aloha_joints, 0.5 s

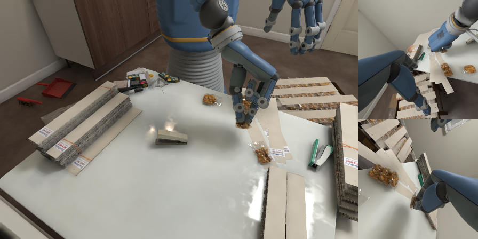R joints 119 9 24 80 46 3 -128, 899 -132 86, 49 -26 -83, 44 90 -2, 0, tips 27 58 199, 31 84 201, 11 72 101, -19 69 90. L joints 154 -11 15 112 -63 -9 80, 679 90 214, 0 0 -100, -100 0 0, 154, tips 27 17 196, 37 -167 198, 7 -168 200, -22 -169 194. Torso joints 160. Camera 1336 -459 567, -69 18 -70, 26 97 -1
[2.679, -0.200, 0.257, 1.947, -1.103, -0.164, 1.388, 1.00, 0.027, 0.017, 0.196, 0.037, -0.167, 0.198, 0.007, -0.168, 0.200, -0.022, -0.169, 0.194, 2.075, 0.152, 0.420, 1.403, 0.803, 0.047, -2.234, 0.00, 0.027, 0.058, 0.199, 0.031, 0.084, 0.201, 0.011, 0.072, 0.101, -0.019, 0.069, 0.090, 0.160]

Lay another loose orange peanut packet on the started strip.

[2.680, -0.195, 0.259, 1.948, -1.103, -0.168, 1.385, 1.00, 0.027, 0.017, 0.196, 0.037, -0.167, 0.198, 0.007, -0.168, 0.200, -0.022, -0.169, 0.194, 1.891, 0.125, 0.444, 1.119, 0.682, -0.246, -2.336, 0.00, 0.028, 0.073, 0.195, 0.032, 0.072, 0.197, 0.011, 0.072, 0.101, -0.019, 0.069, 0.090, 0.161]
